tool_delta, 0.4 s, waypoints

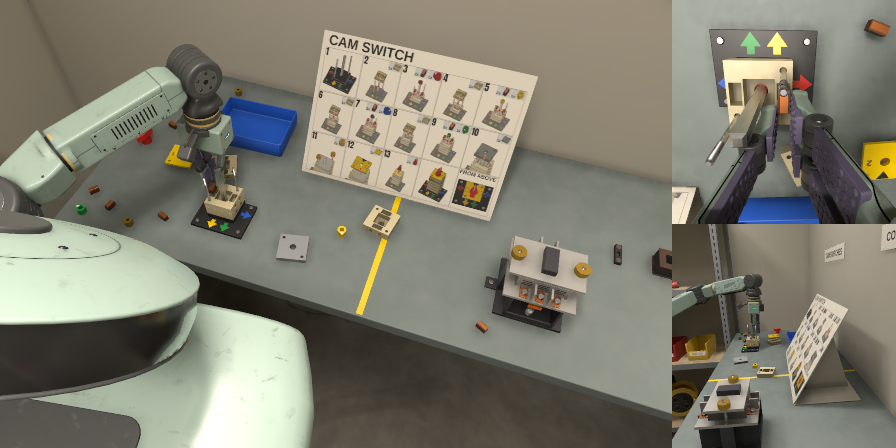R -223 798 701, -2 100 -5, -95 0 31, 10. Base. Camera 885, 2 80 59, 100 -2 0

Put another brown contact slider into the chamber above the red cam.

R500499503500500500499
